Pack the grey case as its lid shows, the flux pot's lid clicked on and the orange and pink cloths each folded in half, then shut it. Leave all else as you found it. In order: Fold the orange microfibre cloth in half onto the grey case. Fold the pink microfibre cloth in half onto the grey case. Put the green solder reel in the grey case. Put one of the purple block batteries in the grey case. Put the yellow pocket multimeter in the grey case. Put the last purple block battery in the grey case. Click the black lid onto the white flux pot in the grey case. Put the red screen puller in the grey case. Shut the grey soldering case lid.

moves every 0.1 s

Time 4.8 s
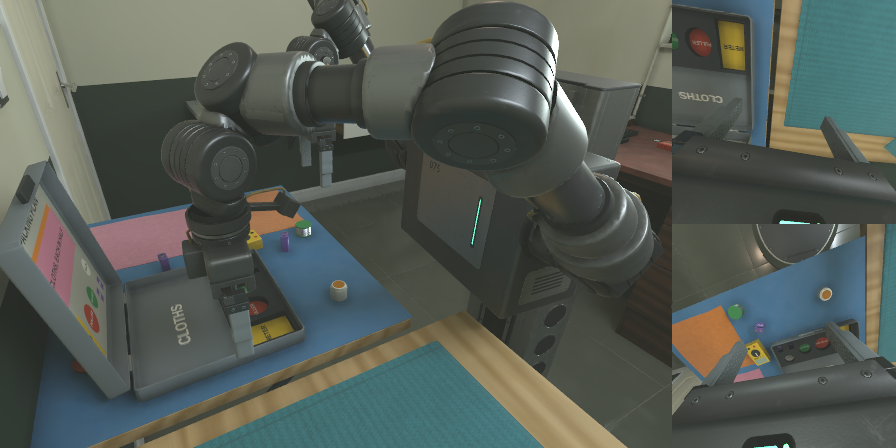C529 R493579438500600500538500407110e500499503 L472593347500600500538500407110e535518333

hold
R500498500 L500498500
R500494500e500495500 L500494500e500495500
R500489500e500488500 L500489500e500488500
R501483500e499482500 L500483500e500482499
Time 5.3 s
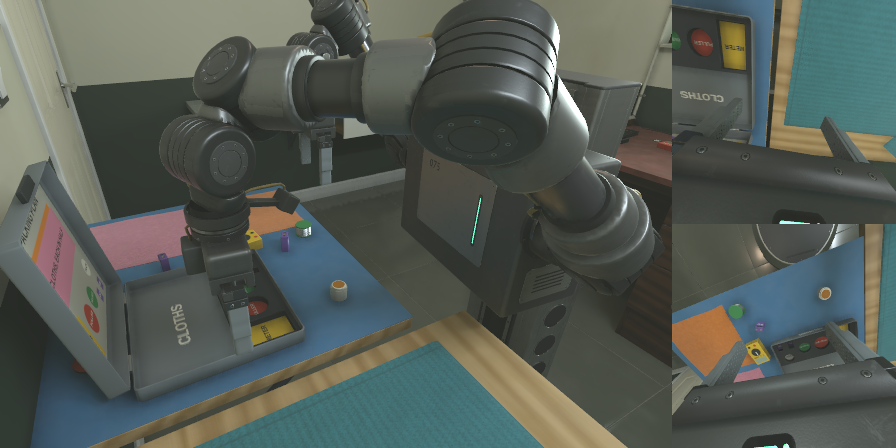C529 R493577437500600500538500407110e500497503 L472590347500600500538500407110e535516333

R501478500e500478500 L501477500e500478500
R500472500e502476500 L500472500e501475502
R500471500e503475501 L500471500e501474503
R500473500e502476500 L500474500e500475502
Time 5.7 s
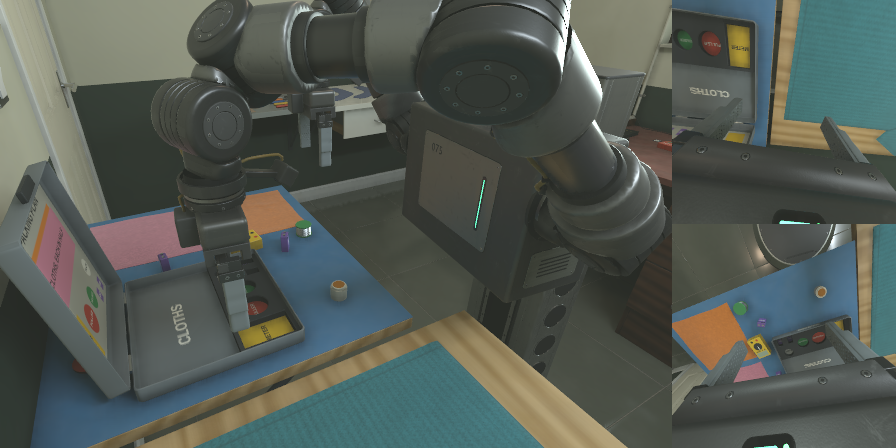C529 R493567437500600500538500407110e501488504 L472581347500600500538500407110e535507333

R500476500e500476500 L501476500e500477500
R500477500e500476500 L500477500e500477500
R500477500e500476500 L500476500e500476500
R500477500e499477500 L500477500e500477500
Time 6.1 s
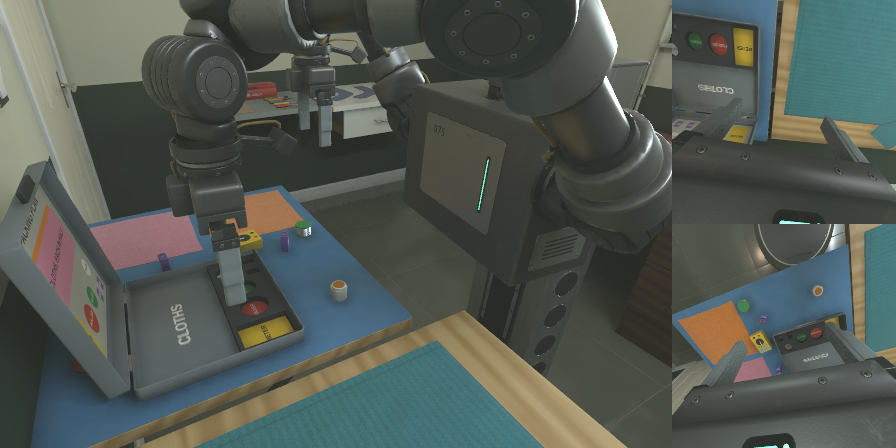C529 R493558437500600500538500407110e501479504 L472571347500600500538500407110e535498333

R500477500e500477500 L500476500e500477500
R500478500e499477500 L500478500e500478499
R500477500e500476500 L500477500e500477500
R500476500e500477500 L501477500e500476500
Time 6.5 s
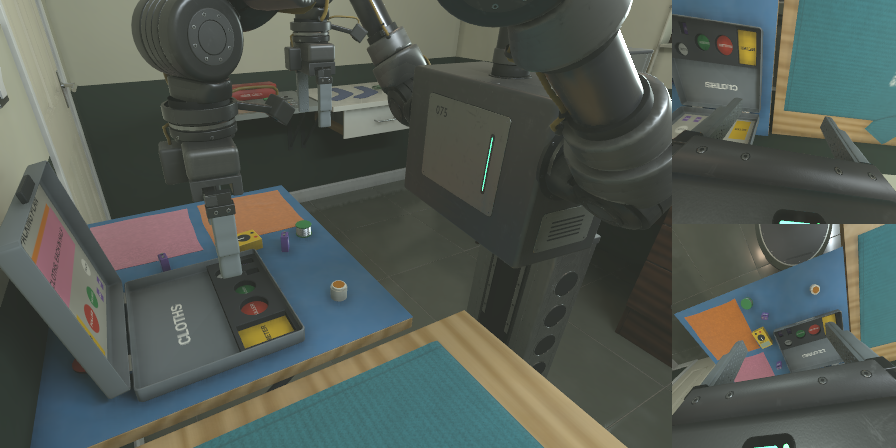C529 R493549437500600500538500407110e501470504 L472563347500600500538500407110e535489333

R500477500e500477500 L500477500e500477500
R501476500e500477500 L500476500e500477500
R501477500e500477500 L500477500e500477500
R500478500e499478500 L500478500e500477499
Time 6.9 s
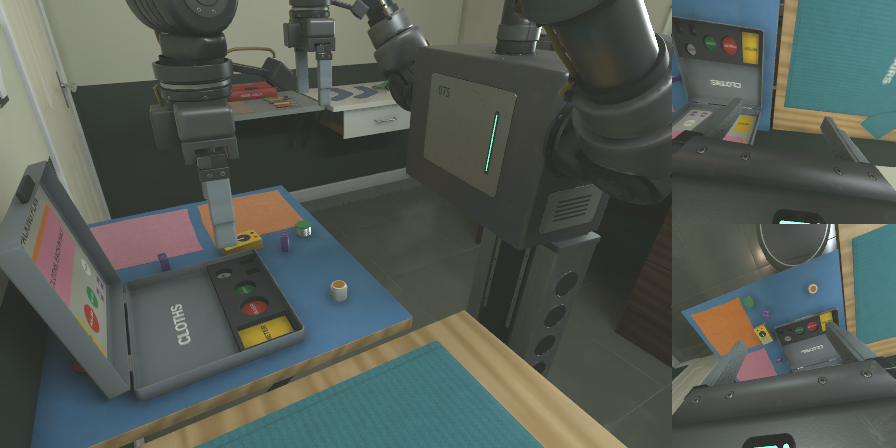C529 R493540437500600500538500407110e501461504 L472553347500600500538500407110e535480333

R500478500e500477500 L500478500e500477500
R500477500e500477500 L500477500e500477499
R500477500e500477500 L500477500e500477500
R500479500e499478500 L501479500e500478498
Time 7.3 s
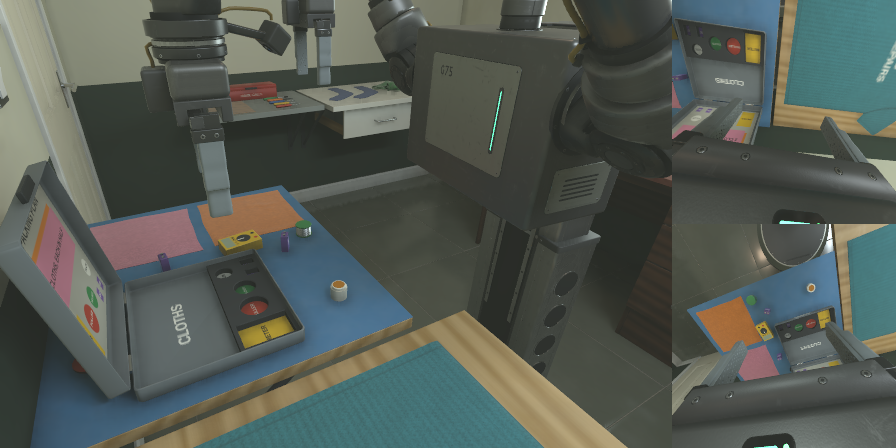C529 R493531437500600500538500407110e501452504 L472545347500600500538500407110e535472333

R500483500e497479500 L501483500e499480497
R500490500e497485500 L500489500e499487497
R500496500e498493500
R500499500
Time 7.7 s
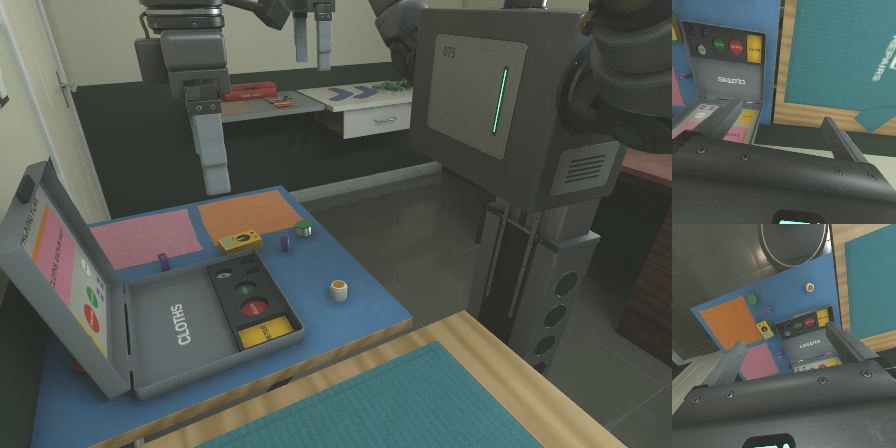C529 R493527437500600500538500407110e500446503 L472540347500600500538500407110e534466332

hold
hold
hold
hold
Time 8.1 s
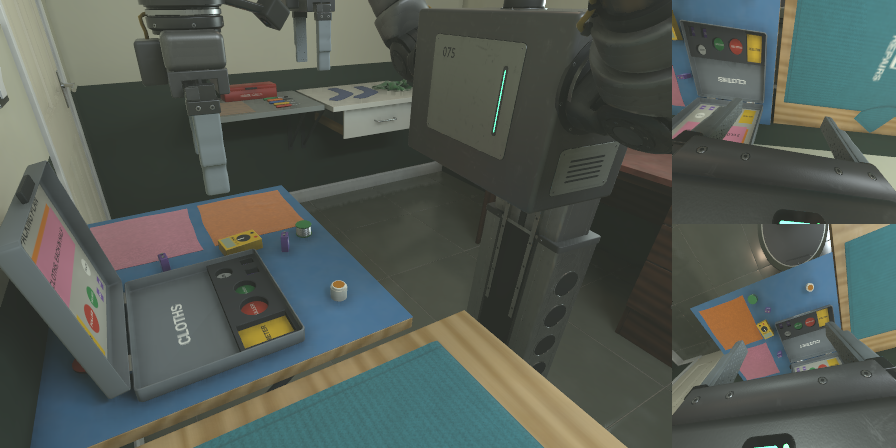C529 R493527438500600500538500407110e500446503 L472540347500600500538500407110e534466332

B499500496
L500500500 B497500488
B494500477
L501499502 B492500465
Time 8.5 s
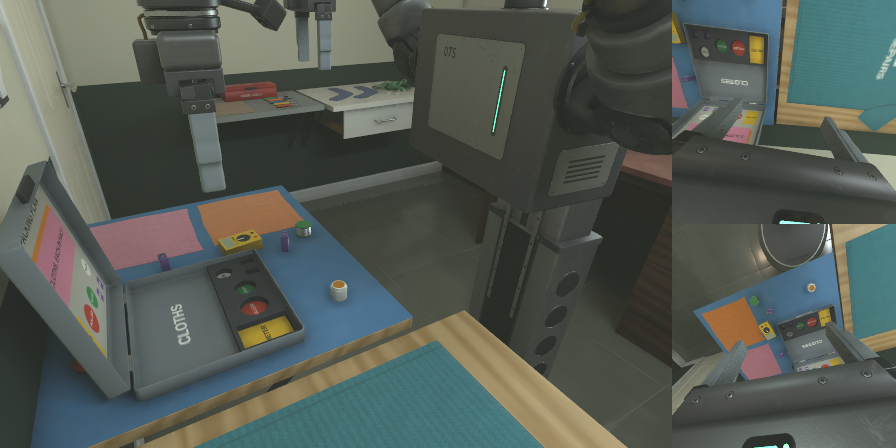C529 R494527439500600500536500407110e504446506 L471541349500600500536500407110e532466335

R501499503 L501499503 B489500454
R501499503 L500499503 B487501445
B484501437
B483501431
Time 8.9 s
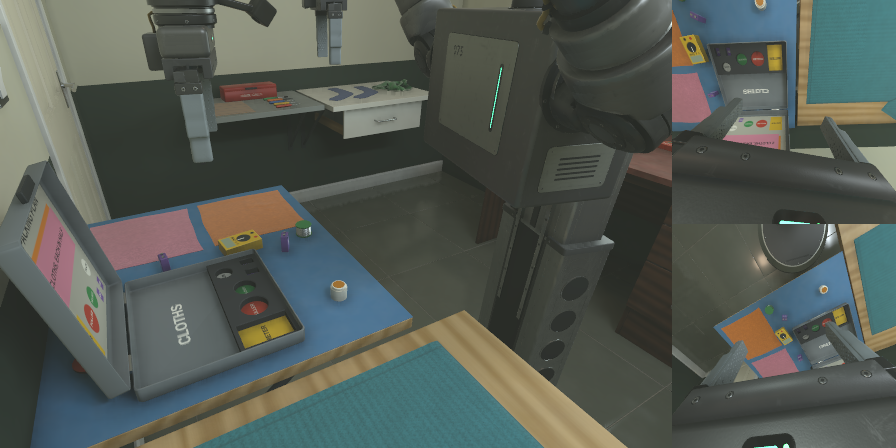C529 R501527457500600500520500402110e521446521 L464540372500600500520500402110e523466346

L501499501 B482501425
B481501420
R501500501 B480502417
R501500501 B479502416
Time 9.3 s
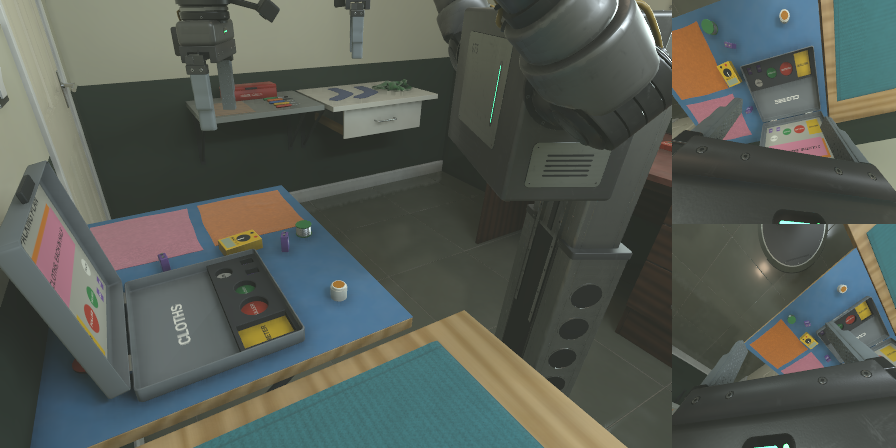C529 R516527479500600500498500400110e549447536 L461540404500600500498500400110e512466366

B479502417
B480501422
B482501425
B483501429
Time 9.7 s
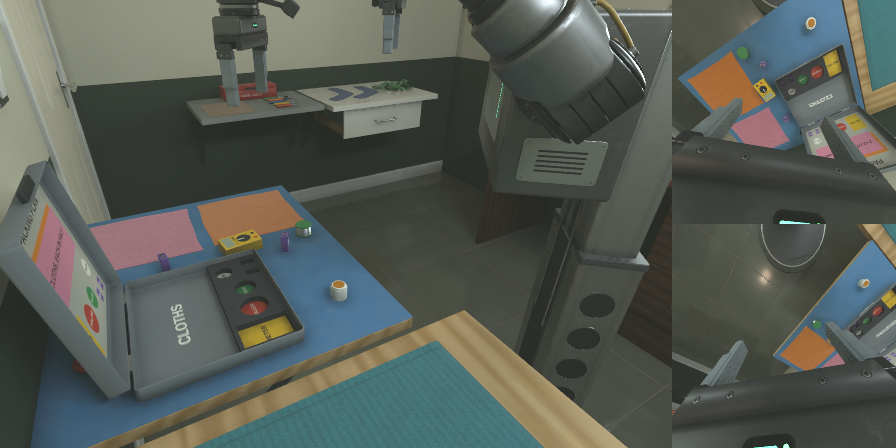C529 R534527495500600500478500403110e581447545 L465540433500600500478500402110e506466388

B485501436
B486501444
B488501453
L500500498 B491501464
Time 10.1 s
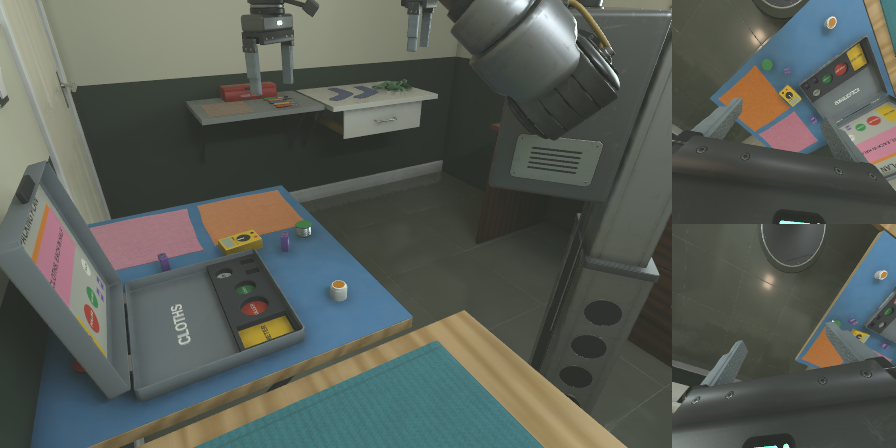C529 R553527507500600500459500409110e605447547 L473540459500600500459500409110e505466404

R498500498 B494500475
R497500498 B497500487
L497501498 B501500494
B509500496
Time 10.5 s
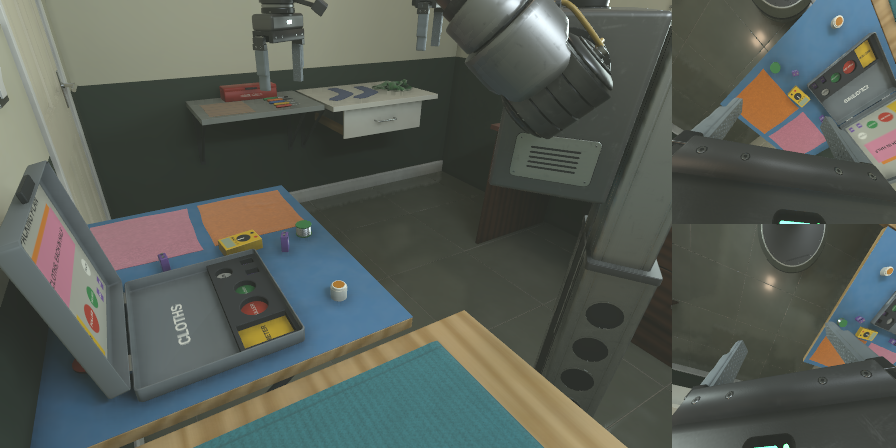C529 R558527509500600500455500411110e612447547 L476540465500600500455500411110e505466409

R499500500 B519500492
B529500487
B539500482
L497502503 B547499478
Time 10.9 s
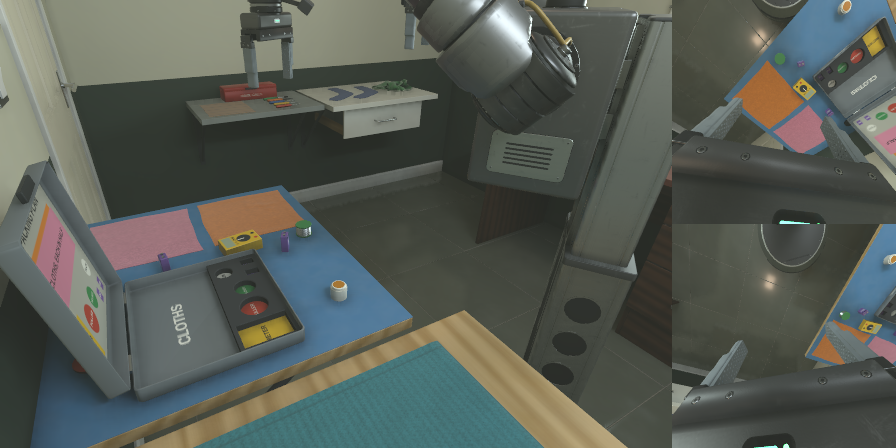C529 R551527515500600500452500412110e606446552 L467540474500600500452500412110e495466417

L499501502 B555499474
B561499473
B566499471
R500500501 B570498468
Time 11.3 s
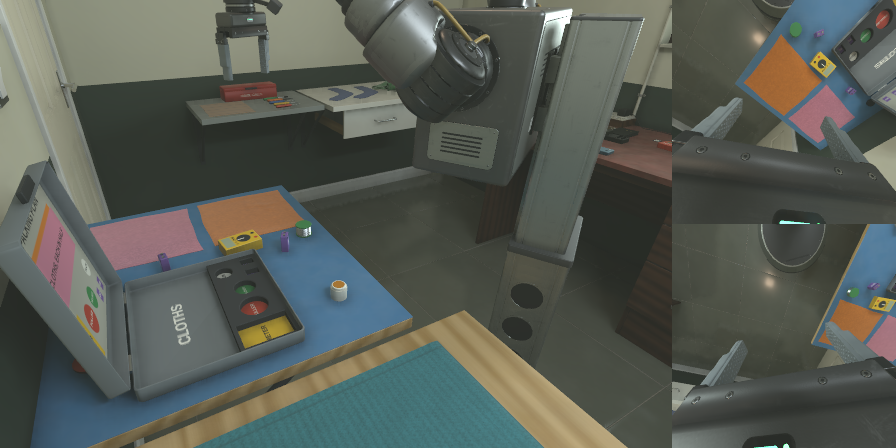C529 R535527532500600500446500416110e593446564 L449540497500600500446500416110e472466438

B572498467
B573498468
B572498469
B569498470
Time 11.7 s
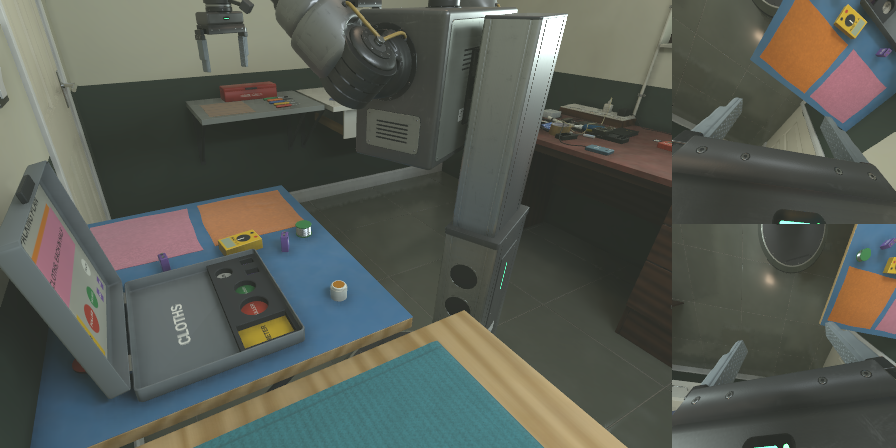C529 R518527555500600500438500421110e580447581 L429540528500600500438500421110e447466467

B565498472
B560498474
B552499478
B543499482
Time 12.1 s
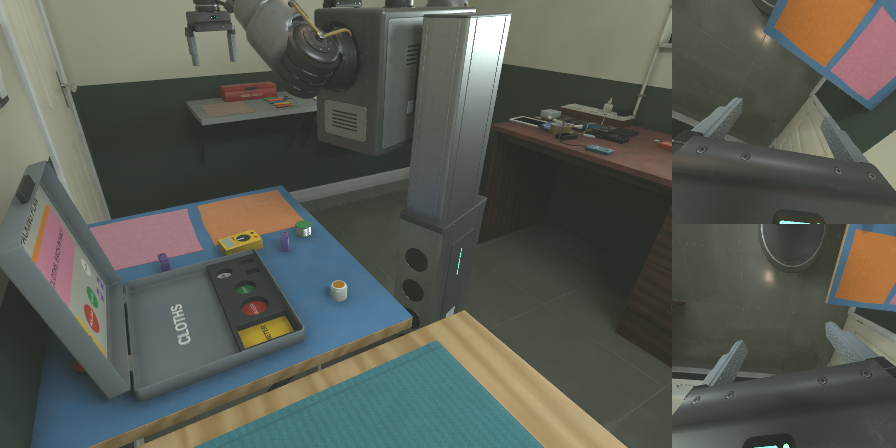C529 R506527574500600500432500426110e569447595 L415541555500600500432500426110e429466492

R501499497 B535499485
B527499488
B516500494
B506500500
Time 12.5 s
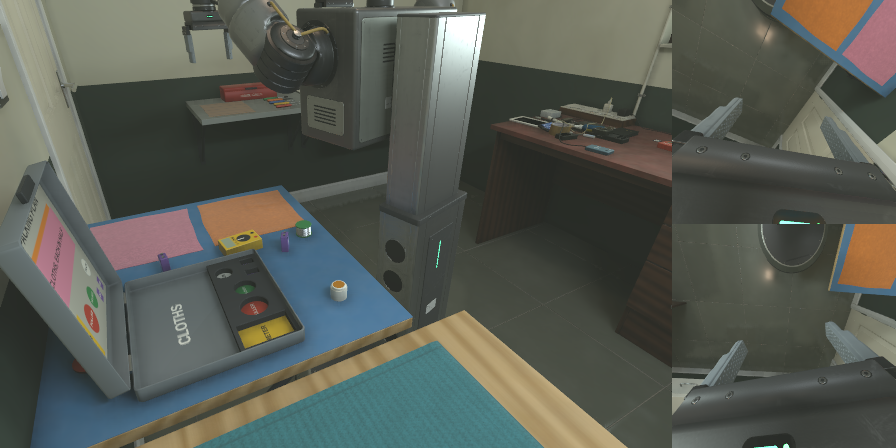C529 R501527584500600500430500429110e564446602 L409541567500600500430500429110e420466504

B500500507
B499500515
B499500525
L498500499 B499500535
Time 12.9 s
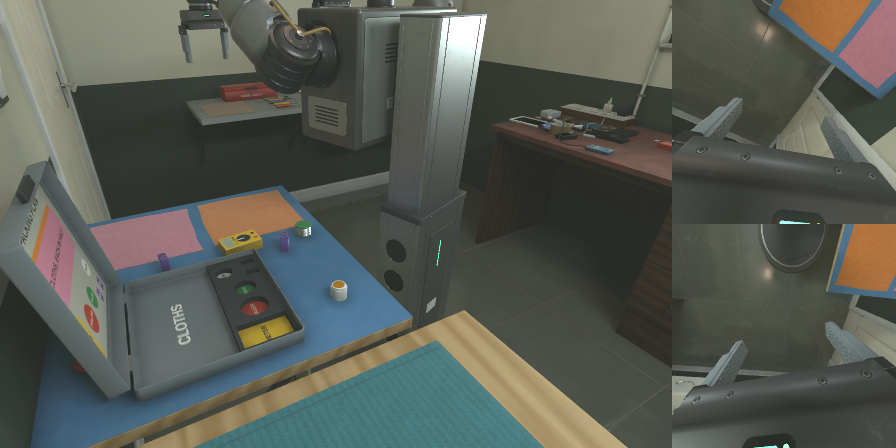C529 R499527582500600500432500427110e560446603 L408540563500600500432500427110e420466500

B498500544
B498500552
R500499498 L500500498 B498500560
L500499497 B498500566
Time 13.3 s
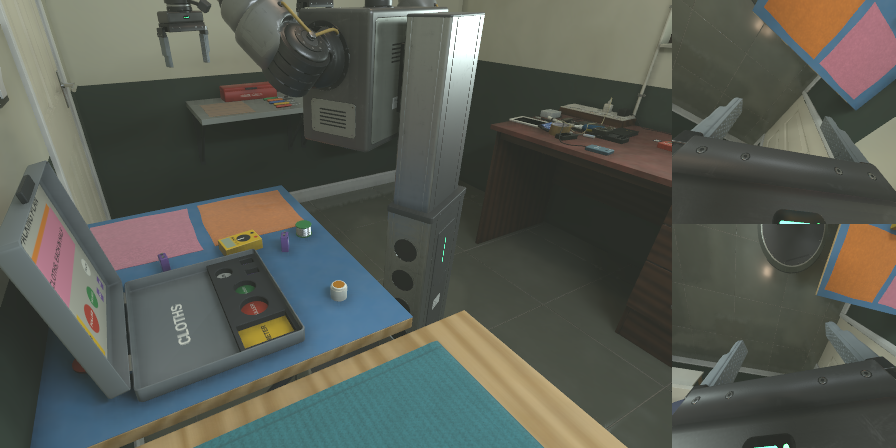C529 R486527575500600500444500417110e545447605 L399540542500600500444500417110e421466482

B497500572
B497500577
R499500499 B498500581
B498500584
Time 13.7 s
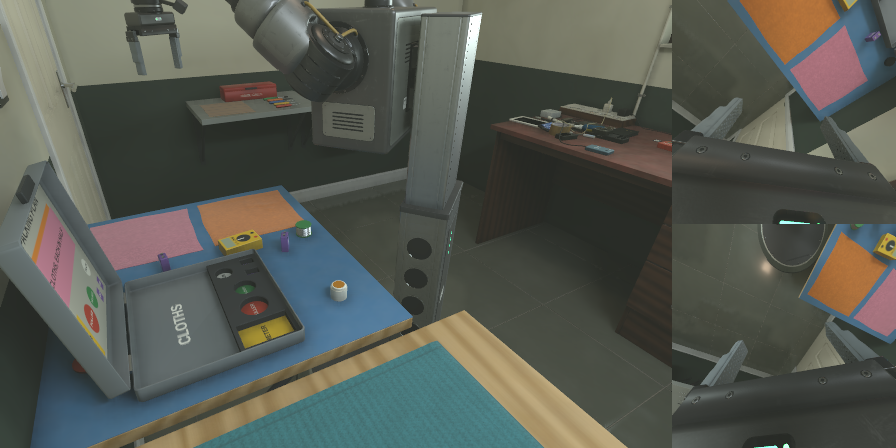C529 R470527561500600500463500407110e521446603 L392540510500600500463500407110e427466456

B497500585
B497500585
B497500586
B497500584
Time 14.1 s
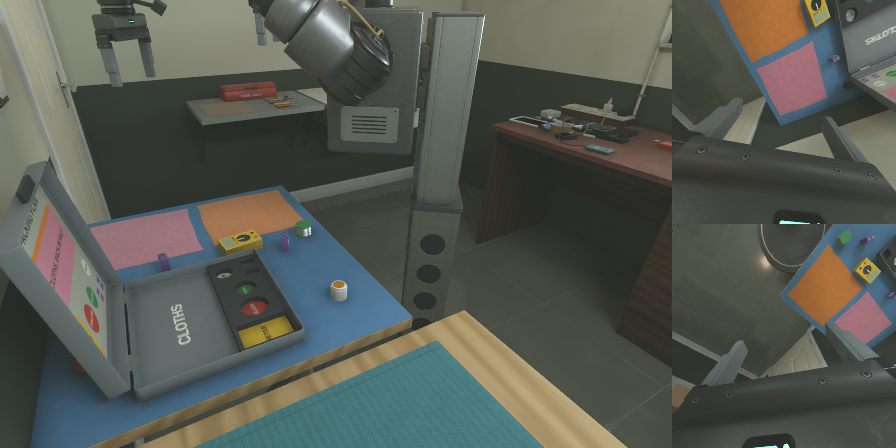C529 R456527542500600500486500401110e495446596 L393540474500600500487500401110e440466430

B497500581
B498500577
B498500571
B498500565
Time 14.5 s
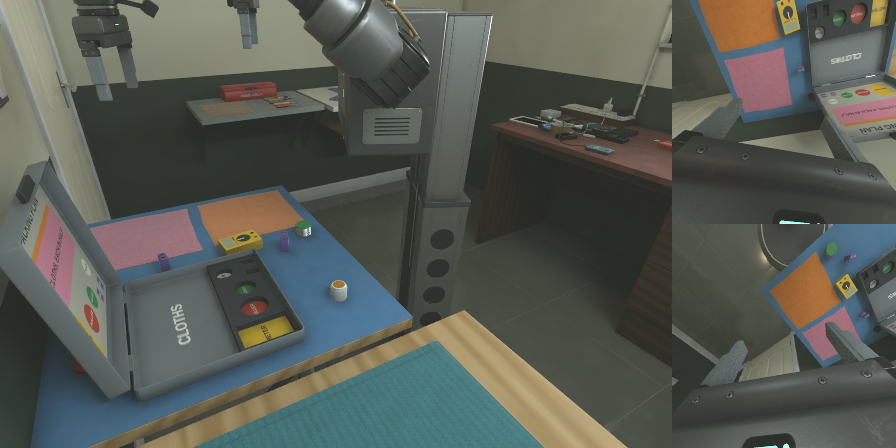C529 R448527522500600500509500400110e475446583 L402540442500600500509500400110e457466410

R501500501 B498500558
B498500550
L500500501 B498500540
R500500502 L500500502 B499500532
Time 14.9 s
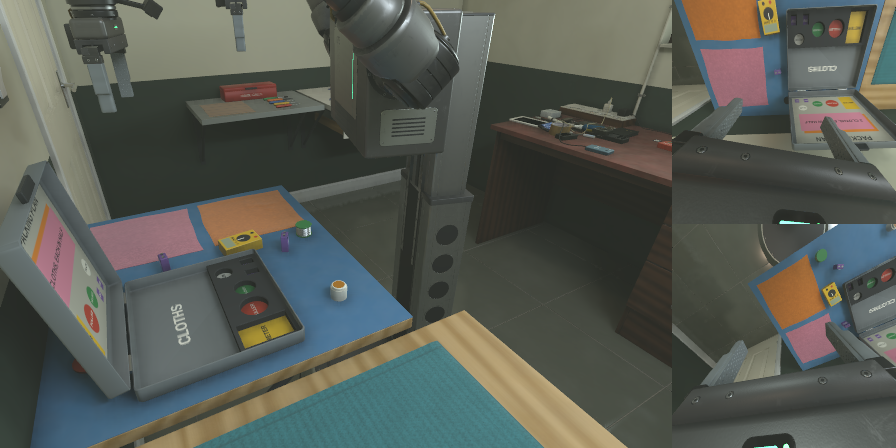C529 R446527509500600500523500403110e463446573 L412540422500600500523500403110e471466398

B499500523
B500500512
R500500501 L499500502
hold
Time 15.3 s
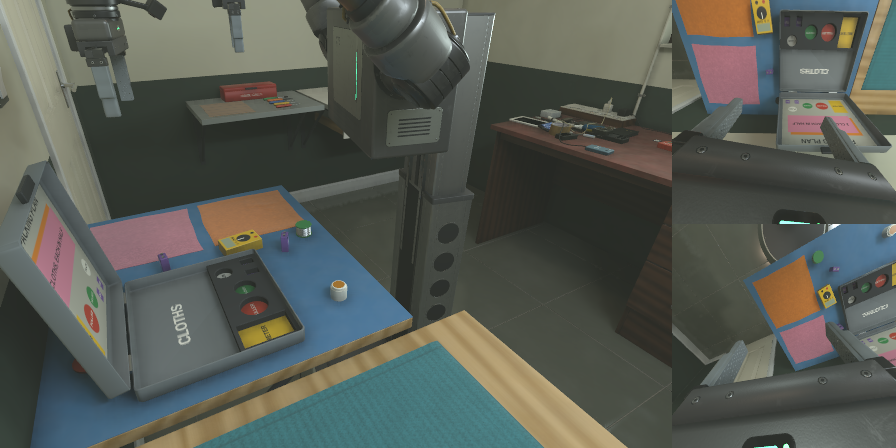C529 R445527505500600500528500404110e459447569 L415540417500600500528500404110e475466396

hold
hold
hold
hold
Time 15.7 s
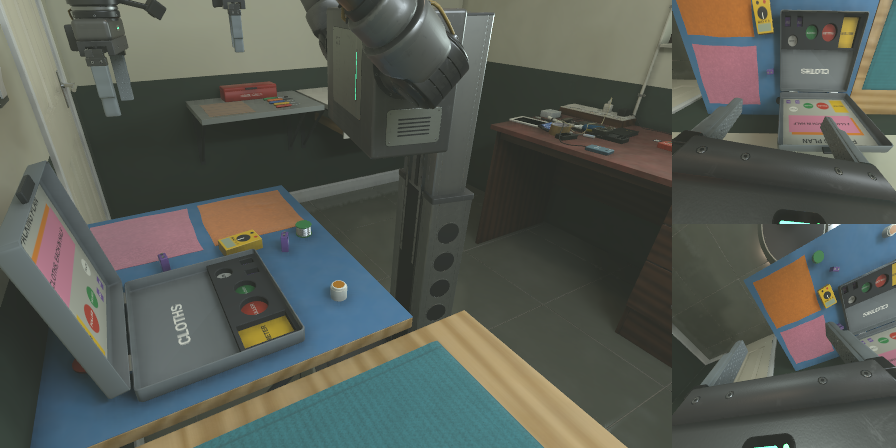C529 R445527505500600500528500404110e459447570 L414540417500600500528500404110e474466396

R499507501500503500460 L504506505500503500460
R497517504500507500460 L508514511500507500460
R495530507500513500460 L513525519500513500460
R493538509500517500460 L516532524500517500460
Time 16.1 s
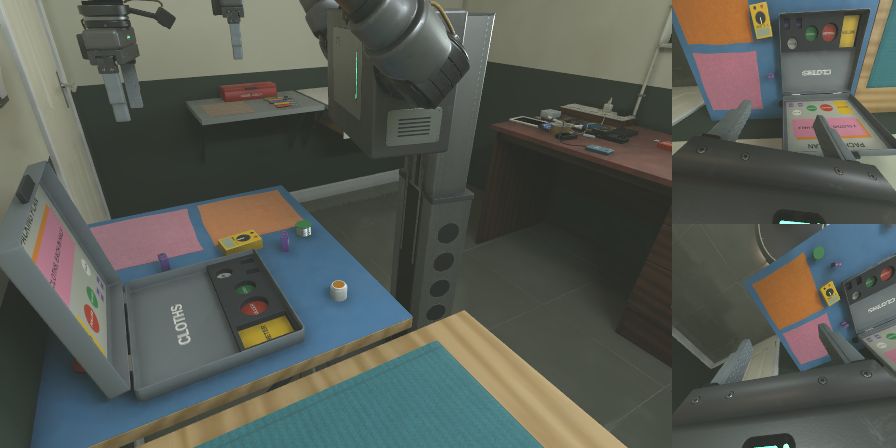C529 R444532506500600500519500402084e456449570 L417545421500600500519500402080e474468394

R492543509500519500460 L519536527500519500460
R491544510500520500462e476518499 L521537529500520500466
R492544510500520500500e477518498 L521537529501520500500
R492543510500520500500e476520497 L521537528501520500500e489513504
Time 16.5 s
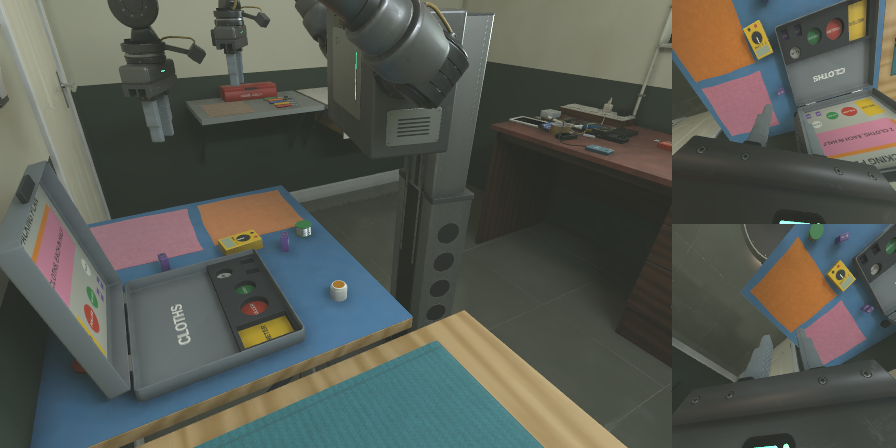C529 R441549510500600500493500400032e446456570 L424559432500600500493500400032e470473392

R493543509500519500500e474523496 L520537528500520500500
R492544509500519500500e475524496 L520537528500520500500
R492544510500520500500e475525496 L520537528500520500500
R492544510500520501500e475527496 L521537528501520500500
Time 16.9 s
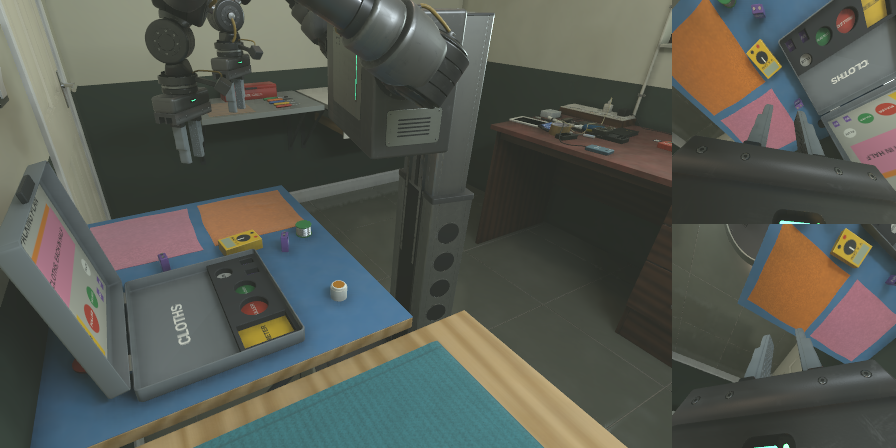C529 R438566513501600500467501405032e436465568 L432574443500600500467500406032e465479396

R492543509499519501500e476528497 L520537528501519500500
R492544509499519501500e476532498 L521537528500519500500
R492543509500520500500e474541502 L520537528500520500500
R492544510500520500500e475545504 L520537528500520500500
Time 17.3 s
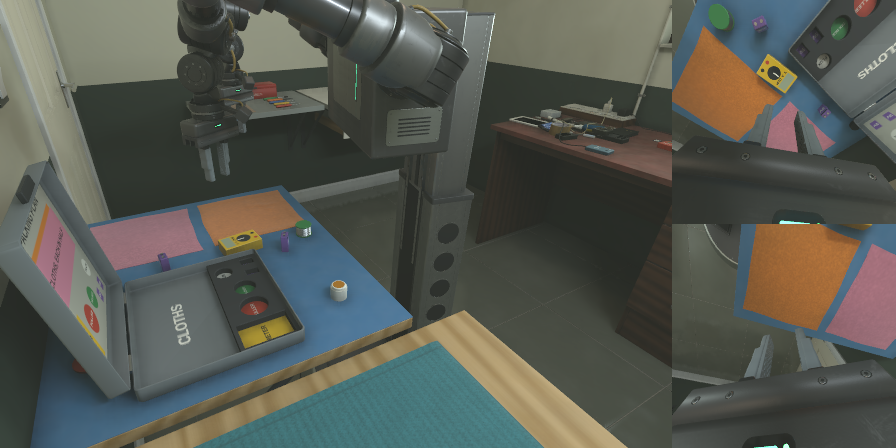C529 R435581516500600500447500415032e427478567 L439586452500600500447500415032e459486404

R492544510500520500500e477547506 L520537529500520499500
R492544510500520500500e480549508 L521537529500519500500
R492543509500519500500e483547508 L521537528500519500500
R492544509500519501500e486549510 L521537528500519500500
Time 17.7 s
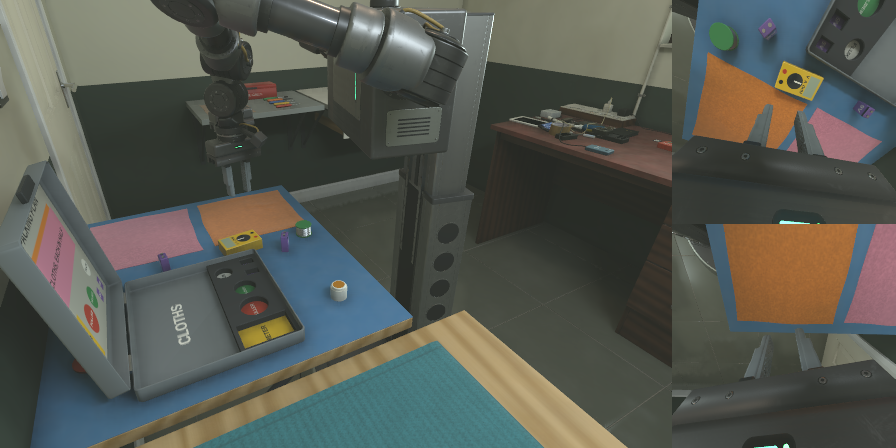C529 R432598520501600500426500433032e418496569 L446601463500600500427500432032e452496416

R493544509500519501500e489549510 L519537527500519500500
R494543509500517501500 L518536525501518500500
R495532506500511501500 L512529517501512500500
R498521502500506500500 L506520508e496523508
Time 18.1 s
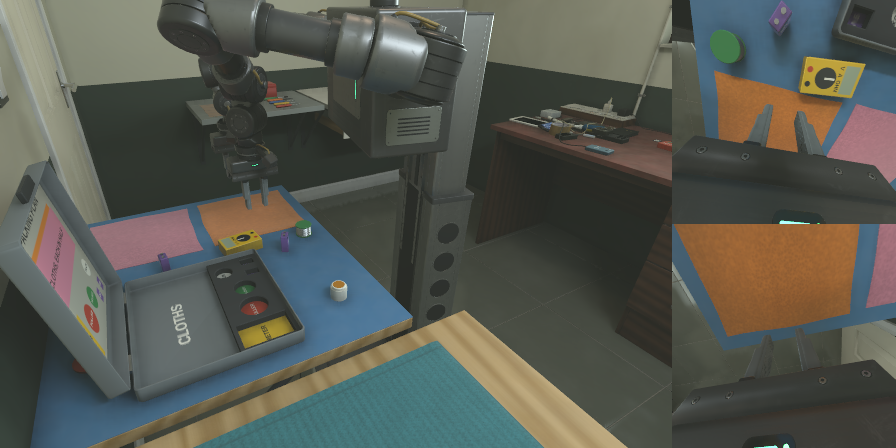C529 R429616524500600500412500453032e415513572 L453616474500600500411500454032e449507427

R500509499 L502509501e498514501
L501503499e499507498
L501500499500500500500
hold
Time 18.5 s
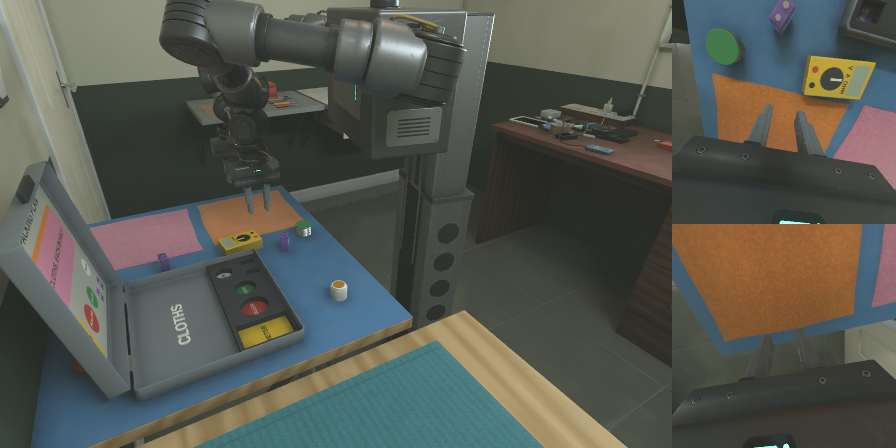C529 R429619523500600500411500455032e415515572 L454619475500600500411500454032e448511427

R500500501
hold
hold
hold
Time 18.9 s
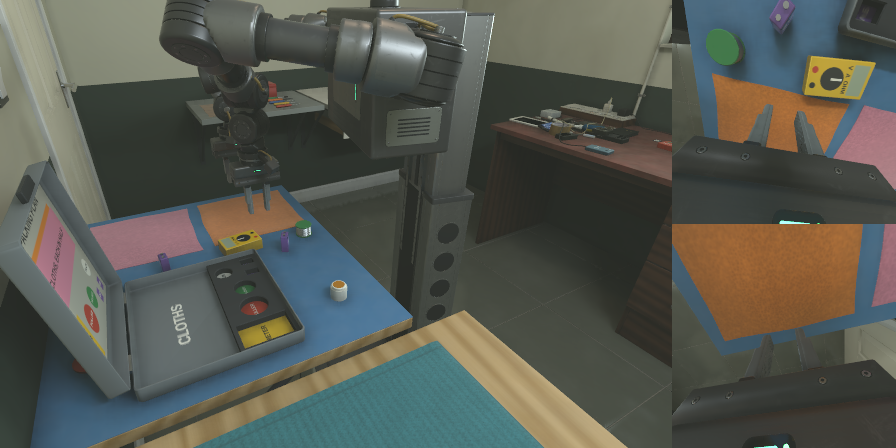C529 R428619524500600500411500455032e415515572 L454619475500600500411500454032e448511427

R500507500 L500507500e498513497
R500515500 L499515500e496525494
R500527500 L499528500e496539495
R499533499e498537502 L499534500e497544495
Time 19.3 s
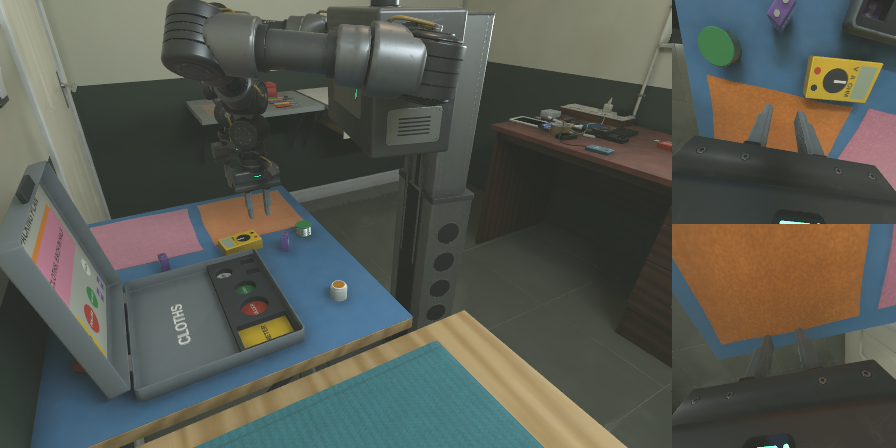C529 R428624524500600500411500454032e414519572 L454624475500600500411500454032e447518425

R500532500e500537504 L500532500
R500523500 L500522500
R501513500 L500513500e501516499
R501506500 L501507500e500513497
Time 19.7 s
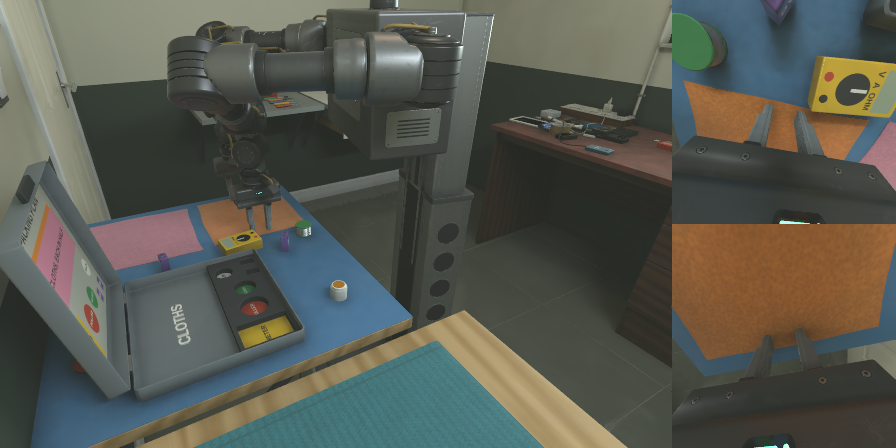C529 R428634524501600500411501455032e414530572 L454634475500600500411500454032e447530424

R500502499 Le500508497
hold
L500502500
hold
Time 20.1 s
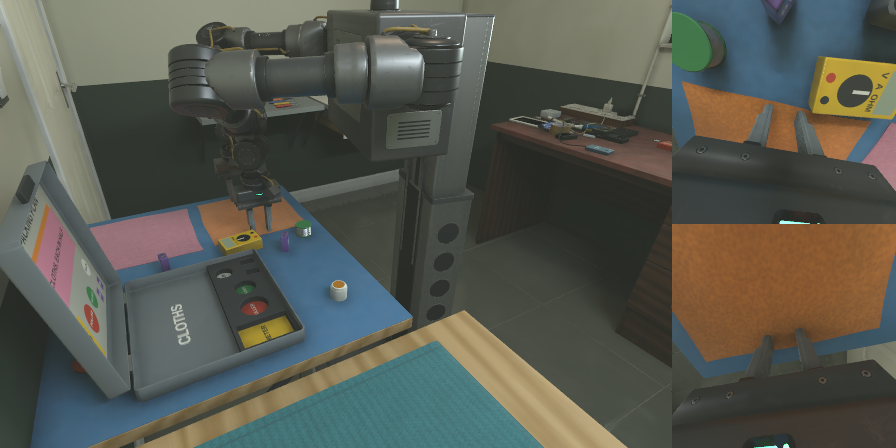C529 R428634524500600500411500454032e414530572 L454634475500600500411500454032e447532424

hold
R500501500500500500490 L500501500500500500490
R500501500500500500490 L500501500500500500490
R500501500500500500490 L500501500500500500490
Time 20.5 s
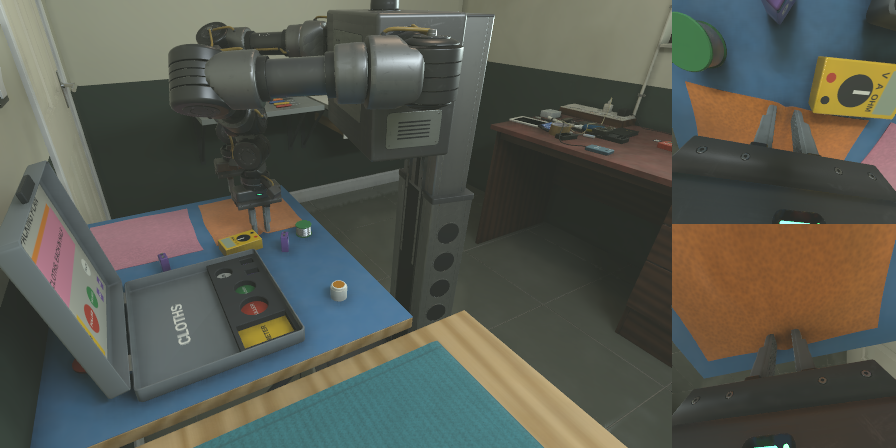C529 R428634523500600500411500454022e414531572 L454634475500600500411500454022e447532424

R500501500500500500490 L500501499500500500490
R500501500500500500490 L500501499500500500490
R500501500500500500490 L500501499500500500494
L500501500500500500495
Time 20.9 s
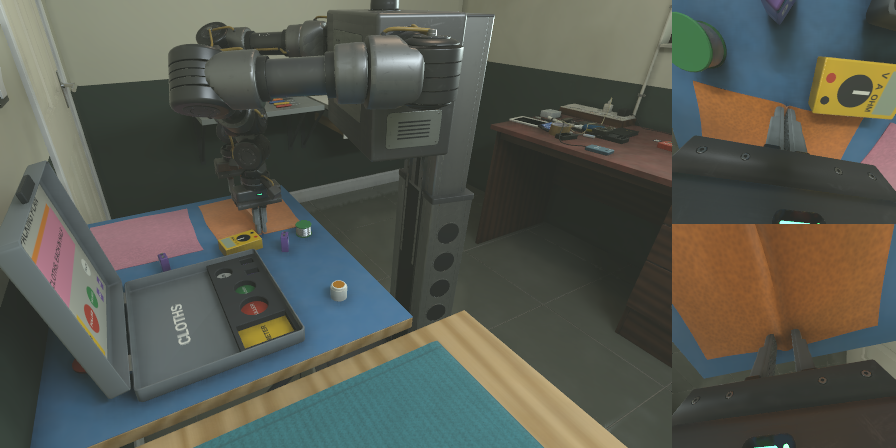C529 R428634523500600500411500454020e414530572 L454634475500600500411500454003e447532424

hold
R500501500500500500494
R500501501500500500494
R500501501500500500495
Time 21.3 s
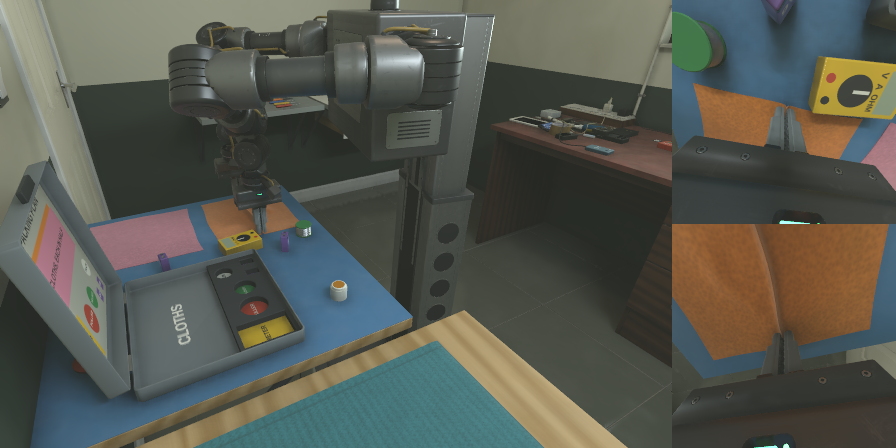C529 R428634523499600500411500454002e414531572 L454634475500600500411500454003e447532424

hold
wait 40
R500494501 L500494500
R500484501 L500484500
R500468500 L500468499
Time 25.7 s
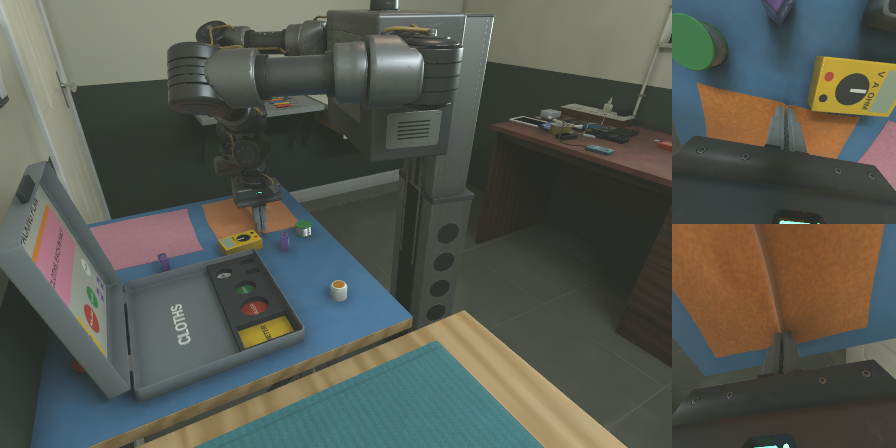C529 R428633524499600500411499454002e414529573 L454633475500600500411500454003e447530423

R501455499 L501456499
R501445499 L501445499e503455494
R501441500 L501441500e505451493
R500439501500500499500 L500439500e508449493
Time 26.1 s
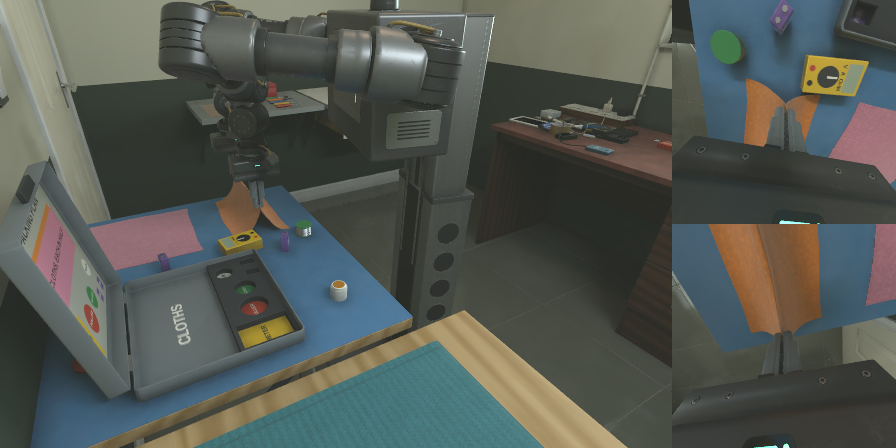C529 R429612523499600500411499454002e416514575 L454612474499600501411500454003e448514421

R500440499 L500440499e510452490
R499443491 L499444491e513454485
R499452480499500500500 L499453479499500501500e514461477
R497470461497500501500 L498471461499500502500
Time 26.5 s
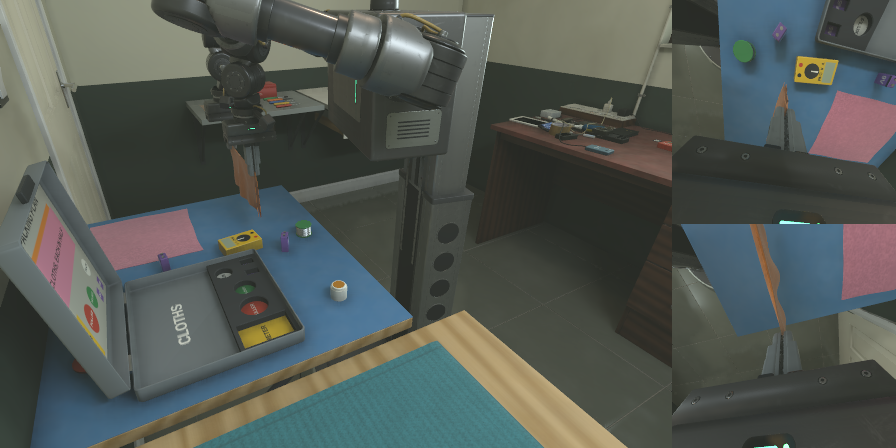C529 R428591521500600499411499454002e420497576 L454591472499600500411499454003e453497415

R495487447496500502500e493488461 L496488447498500503500
R495498438495500502500e490496450 L495499438498500503500
R494500436494499502500e492500450 L494501436498500503500
R495501437494499502500e493503451 L496501437498499503500
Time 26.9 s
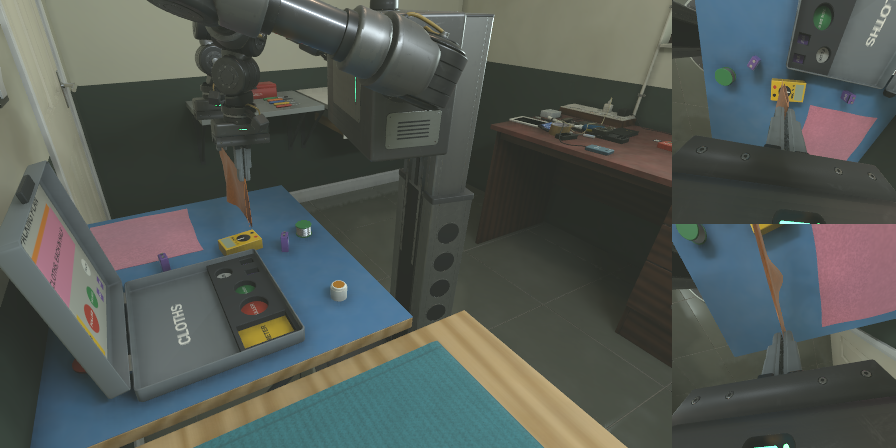C529 R427588499498600493411495454002e418494559 L452588450495600498411494454003e458494396

R495500438494500502500e495505453 L497500439497499504500
R495500438494500503500e498506453 L497500439497500504500e527491452
R495501438494500503500e500506454 L496501437497500504500e531491453
R495501437494500503500e502507454 L495501437497499504500e533495452
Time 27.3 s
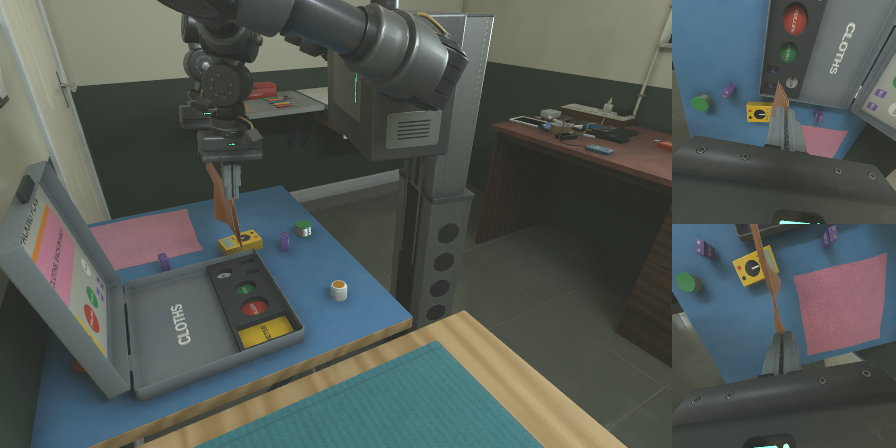C529 R425588476495599486412489455002e417496541 L451588426490599495412488454003e469492377

R495500437494501502500e504507455 L496500438497499504500e534503451
R494500437494501503500e506508455 L496500438497500504500e538507451
R494500437493500503500e508508456 L495500438498500503500e541509453
R495501438493500503500 L495501438498499503500e542511457
